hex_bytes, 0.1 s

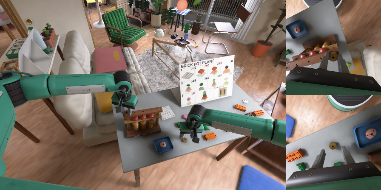R 244 733 362, -1 100 -1, -100 -1 -6, 50. L -84 588 421, 0 100 0, -96 0 28, 26. Base. Head 7 47. Camera 1550, 0 73 68, 100 0 0

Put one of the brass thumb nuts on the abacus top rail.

8008008008008008008AD8048038037F780395AFF8800800800800800
